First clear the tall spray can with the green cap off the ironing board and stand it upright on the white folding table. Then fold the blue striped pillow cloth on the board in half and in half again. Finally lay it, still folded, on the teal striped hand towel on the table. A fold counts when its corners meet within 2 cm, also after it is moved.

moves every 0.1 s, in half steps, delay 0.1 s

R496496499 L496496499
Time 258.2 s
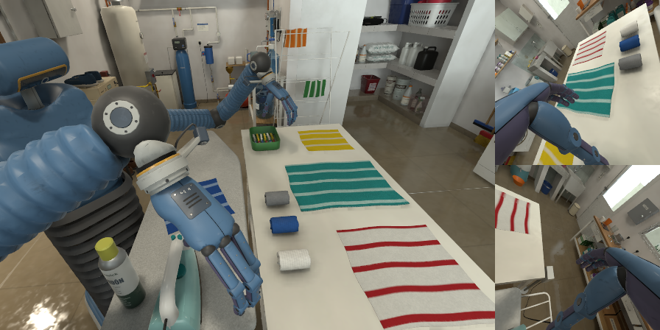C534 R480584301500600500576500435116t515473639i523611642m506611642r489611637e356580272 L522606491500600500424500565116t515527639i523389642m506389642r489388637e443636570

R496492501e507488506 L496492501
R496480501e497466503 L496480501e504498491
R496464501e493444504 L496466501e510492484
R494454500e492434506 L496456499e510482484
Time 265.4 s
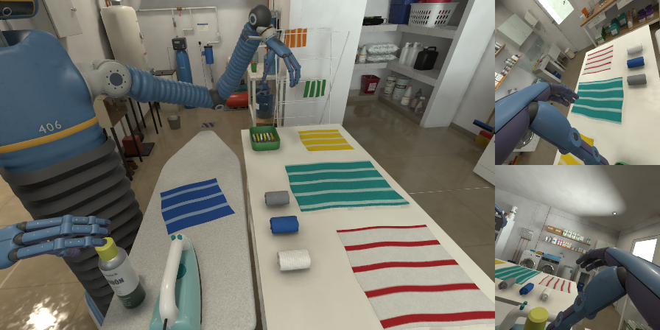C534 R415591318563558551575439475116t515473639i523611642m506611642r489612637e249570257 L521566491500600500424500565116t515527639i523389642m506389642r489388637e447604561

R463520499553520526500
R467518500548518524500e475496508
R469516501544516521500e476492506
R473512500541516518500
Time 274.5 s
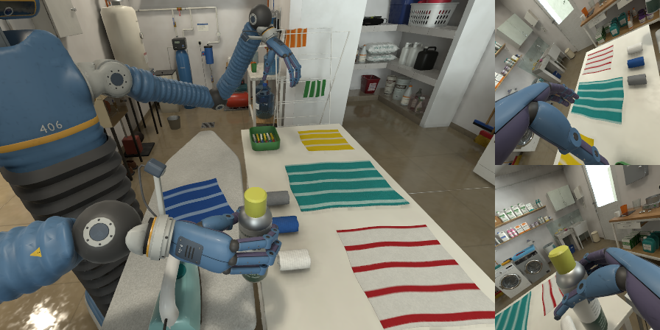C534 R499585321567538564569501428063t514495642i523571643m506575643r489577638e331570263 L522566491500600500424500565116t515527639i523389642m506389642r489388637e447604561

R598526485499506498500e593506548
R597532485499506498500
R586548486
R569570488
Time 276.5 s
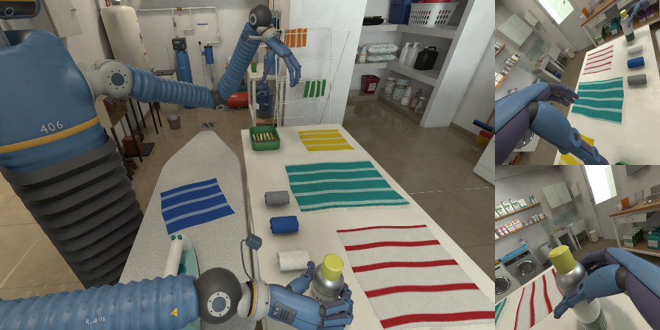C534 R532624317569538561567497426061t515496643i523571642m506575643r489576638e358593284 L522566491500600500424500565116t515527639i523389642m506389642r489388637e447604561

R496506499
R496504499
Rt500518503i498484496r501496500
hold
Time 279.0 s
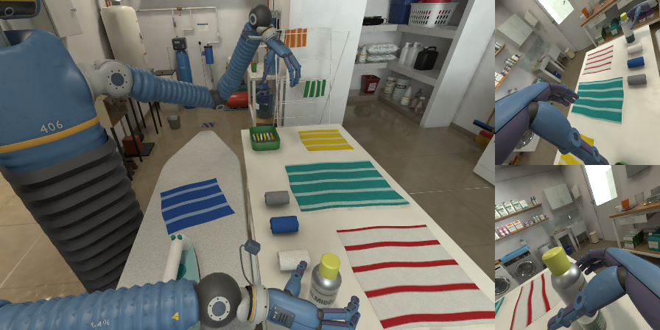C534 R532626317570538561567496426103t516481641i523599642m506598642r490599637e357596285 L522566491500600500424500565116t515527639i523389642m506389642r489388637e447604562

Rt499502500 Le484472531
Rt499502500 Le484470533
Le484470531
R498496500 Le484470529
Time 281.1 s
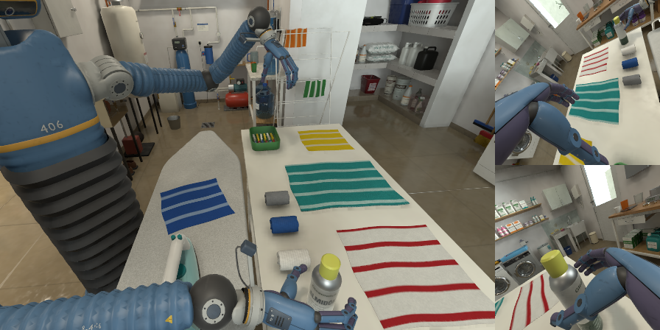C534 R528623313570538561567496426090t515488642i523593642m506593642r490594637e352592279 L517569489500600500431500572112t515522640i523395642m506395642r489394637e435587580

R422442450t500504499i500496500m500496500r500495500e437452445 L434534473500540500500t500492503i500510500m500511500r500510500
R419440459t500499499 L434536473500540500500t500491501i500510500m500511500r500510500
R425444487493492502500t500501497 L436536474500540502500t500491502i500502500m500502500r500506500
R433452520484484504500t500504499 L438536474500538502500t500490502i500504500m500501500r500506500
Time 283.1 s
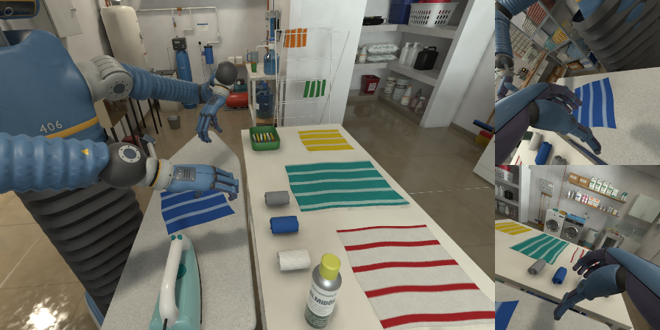C534 R466605369518589541598479502078t515495642i523587642m506588642r490588637e347508280 L453610460500600500562500579077t515505642i523413642m506413642r490412637e427602579

R455536571471474507500e563434578 L442532477500538500500
R455538571471474507500 L450530479498538500500
R455536571472474505500e561456577 L456528479498538500500
R456536569472474505500e559482562 L458530477500536500500e544444490
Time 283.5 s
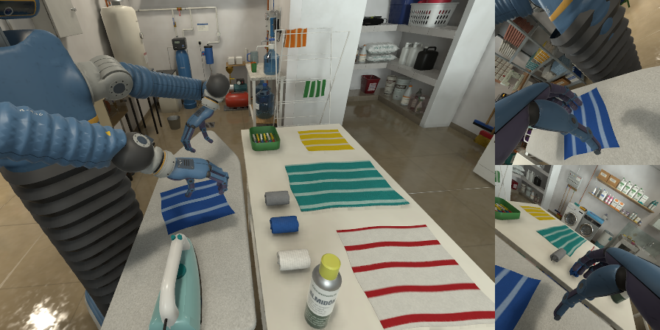C534 R457614383508597524596486524078t515495642i523587642m506588642r490588637e358496294 L441618455501600500581499558077t515505642i523413642m506413642r490412637e433595578

R460536562473474508500m500499500e557496553 L452548469500530500500e548432487
R466534553474474506500e553504550 L446564462500524500500
R473534543481482503500e546520532 L456558469500516502500
R478532532489490503500e534540511 L474542479498512500500e530466481
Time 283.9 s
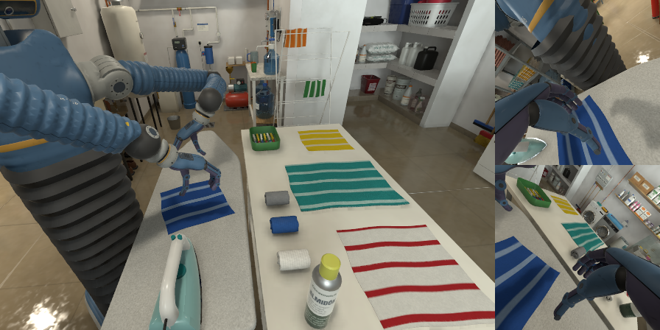C534 R450621393502600507591496541077t515495642i523587642m506587642r490588637e365496301 L433627449501600501591499542077t515505642i523413642m506413642r490412637e443581575

R482526524493492502500e528548497 L483530484498510500500e511530482
R482532522494494500500e527562490 L484530482498508500500e499576481
R487548517e523596473 L484528482500508500500e497582479
R491558512500498500500e518626459 L485528484500510500500
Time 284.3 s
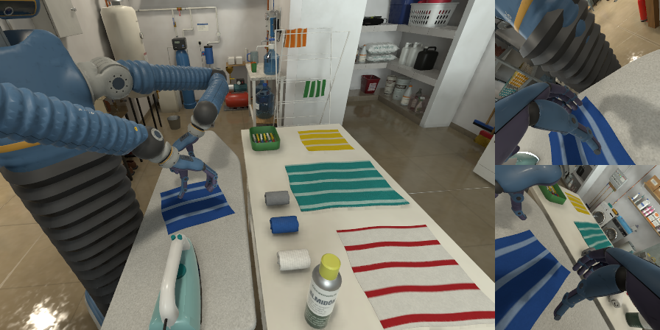C534 R445629399500600499588500548077t515495642i523587642m506587642r490588637e372511299 L429637445501600500594499534077t515505642i523413642m506413642r490412637e447587569

R495554503e508622459 L489522487500508500500
R497538497e503594472 L490514489500506500500
R496526501e505562487
R496516501
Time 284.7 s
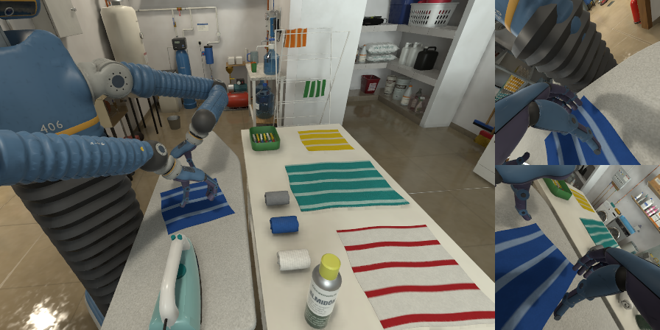C534 R445640400499600500588501548077t515495642i523587642m506587642r490588637e372531292 L427642443501600500596499528077t515505642i523413642m506413642r490412637e447596566

R498506501
hold
hold
hold
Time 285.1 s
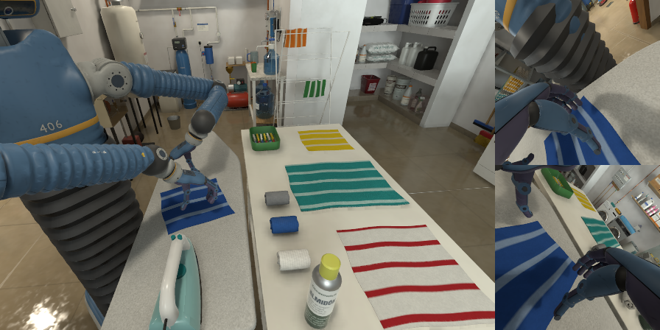C534 R445642400499600500588501548077t515495642i523587642m506587642r490588637e372533291 L427642443501600500596499529077t515505642i523413642m506413642r490412637e447595566

hold
hold
hold
L496494501
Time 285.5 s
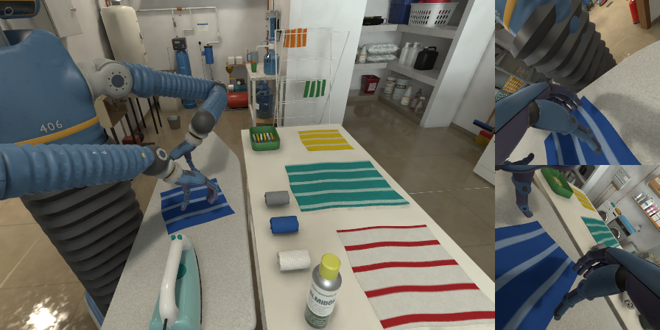C534 R445642400500600500588500548077t515495642i523587642m506587642r490588637e372533291 L427642443501600500596499529077t515505642i523413642m506413642r490412637e447595566

hold
hold
hold
R499514498 L499512498
R499530498 L499530498
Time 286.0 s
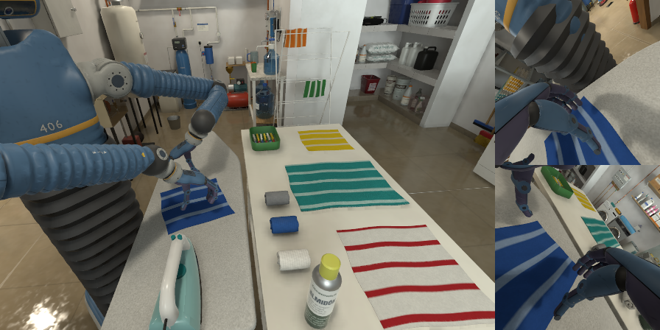C534 R445642400499600500588500548077t515495642i523587642m506587642r490588637e372533291 L427641443501600500596499529077t515505642i523413642m506413642r490412637e447595566

R500542498 L500542498
R502544499 L500544498
R498540500e513534507 L500538498
R496530499e509530506 L498530500
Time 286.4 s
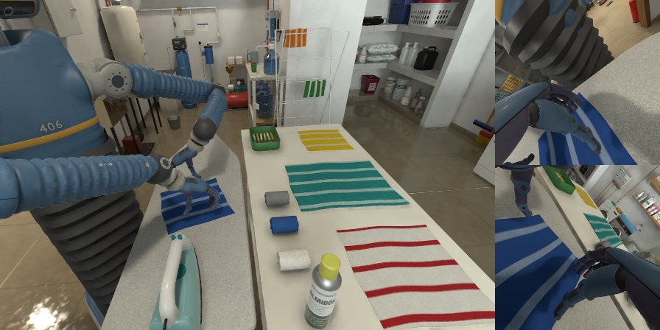C534 R446651400499600500588501548077t515495642i523587642m506587642r490588637e373541291 L427650443500600500596500529077t515505642i523413642m506413642r490412637e445599566

R498520500e502532499 L496522499
R498516500e501540496 L496516499
R498506500e499536498 L498506500
R496504499e499534496 L498504500
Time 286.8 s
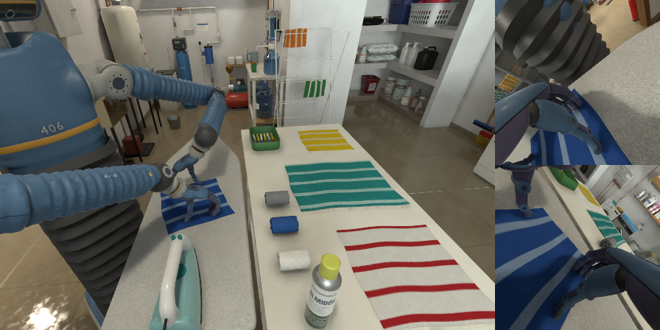C534 R446656400499600500588501548077t515495642i523587642m506587642r490588637e373548290 L428655443500600500596500529077t515505642i523413642m506413642r490412637e444601566

R494514500e502530499 L496510499
Rm500501501e505508505
Rt500501500
L498498501
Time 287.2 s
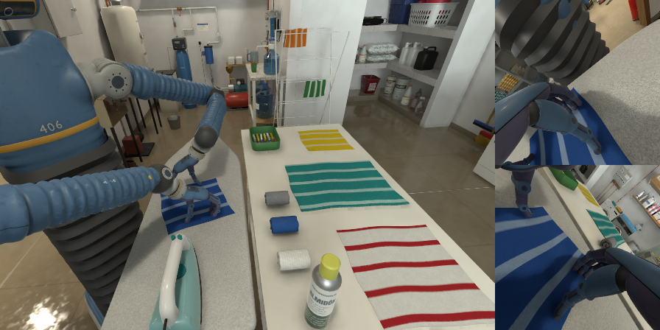C534 R446657400500600500588500548078t515494642i523587642m506587642r490588637e372552289 L427657442501600500596499529077t515505642i523413642m506413642r490412637e444603566

hold
Rt501501500i500501500 L498500500
R498502500 L499504498500498500500
R498504500 L498506500
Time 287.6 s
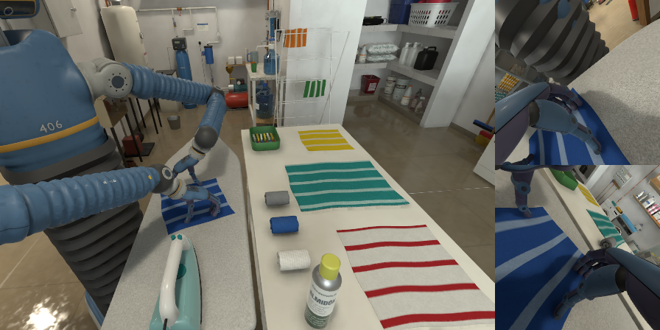C534 R446657400500600500588500548077t515495642i523587642m506587642r490588637e372552289 L428657443501600500596499529077t515505642i523413642m506413642r490412637e443603566

hold
Rm501501501
hold
Ri500501501
Lt501491501i500508500m500508500r500509500
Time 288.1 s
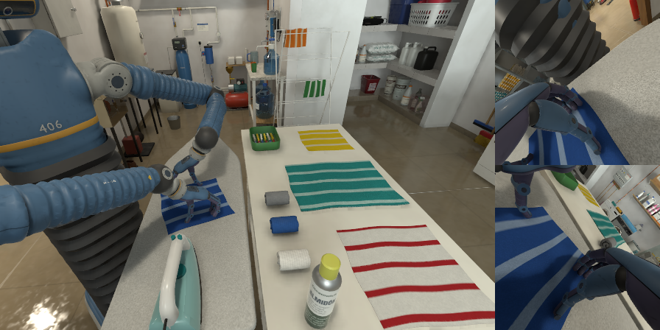C534 R446657400500600500588500548077t515495642i523587642m506587642r490588637e372552289 L427657443500600500596500529077t515505642i523413642m506413642r490412637e443603566

Rm500502501 Lt502485502i503507501m501506502r499508501
R496504501t500501500 Lt502483503i504506502m501505503r497506502
Ri500502500 Lt503483502i504506502m501505502r498506502
Lt503483501i503506501m500506502r499507501
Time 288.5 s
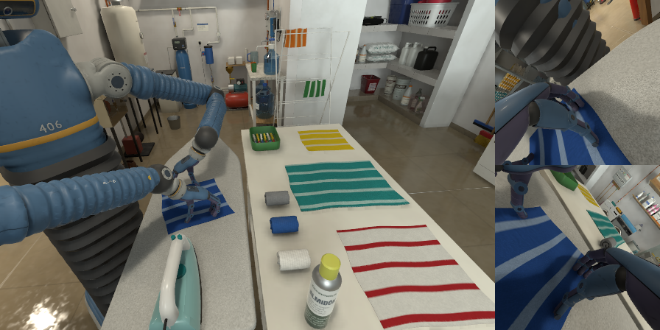C534 R446657400500600500588499548077t515495642i523587642m506587642r490588637e372552289 L427657442500600500596500529060t516493644i526419643m507417643r487420639e443603566

Lt502484501i502507501m500507502r501508500
Lt502483500i500507500m500507501r501508500
Lt503483500i499508501m500508501r501508500
Lt503485499i498508500r500508499
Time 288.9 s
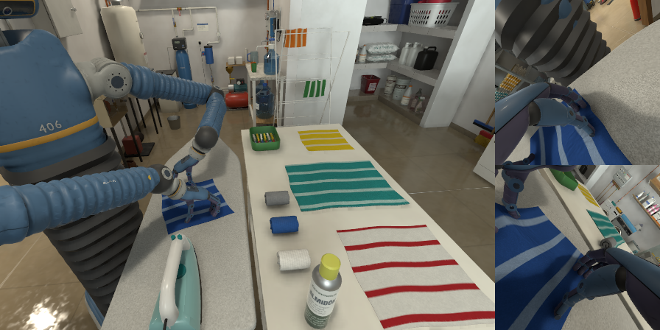C534 R446657400500600500588500548077t515496642i523587642m506587642r490588637e372552289 L427657442500600499596501529040t517477645i528426644m507418645r488431640e443602566

Li498508499m500508500r500509499
Li498510499m500509500r501509499
Li498509499r501508499
Rm501502501 Li498508499r501509498
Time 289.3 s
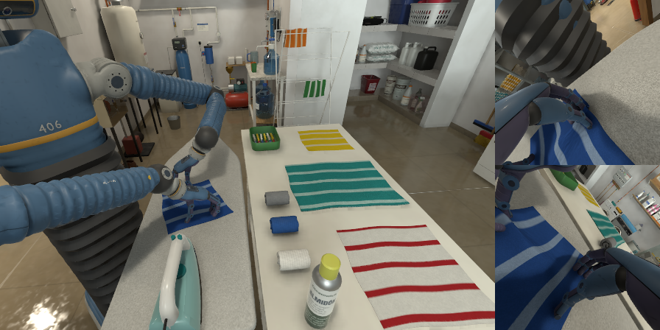C534 R446657400500600500588500548077t515496642i523587642m506587642r490588637e372552289 L427657442499600499596501529022t519466644i526436644m507422645r489443638e443602566

Li498509498m499508500r501509497
Rt502514502i501491500m500492500r500491500 L501508502503500497500i498509498m499508500r501508497
Rt502516502i504494502m501495502r498494502 Li498509498m500508500
Rt502517502m501495502r497494502 Li498508498m500508500r500503499
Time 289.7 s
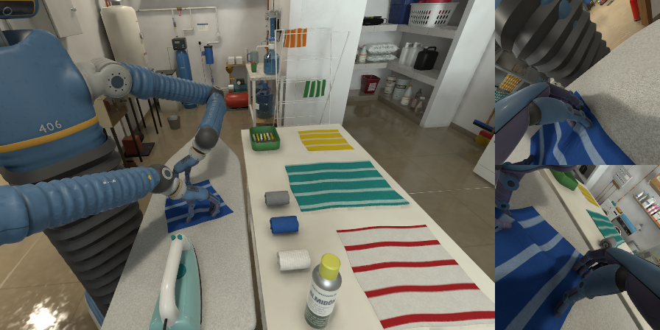C534 R446657400500600500588500548065t516504643i524584643m507584642r489582638e372552289 L427657442499600499596501529014t519465644i524444643m507429644r490452636e443603566

Rt502517502i504494502m501495503r498494502 Li498509498m500508500
Rt502517501i503493501m500494502r500492501 Li499509497m500508500
Rt502517501i502492501m500493502r501492500 Lm500508499
Rt502516500i500492500m500492501r501491499 Lm500508499
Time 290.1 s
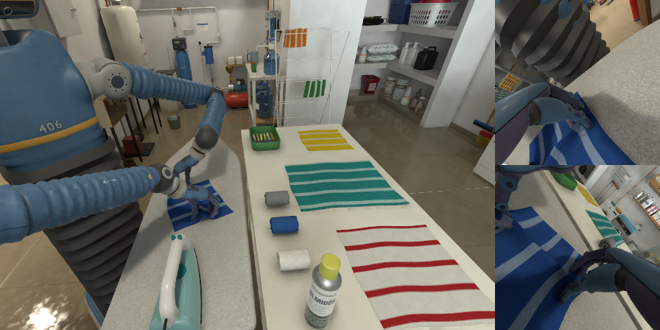C534 R446657400501600500588499548045t518521645i528578645m507583645r488574640e372552289 L427657443500600500596500529009t519466644i524447643m507437644r490453635e443603566

Rt502515499i499491500r501491499 Lm499508499
Ri498491499m500491500r500492499 L498506500m499508499
Ri498491499r500492499 Lm499508498
Ri498491499m500492500r500492499 Lm500508498
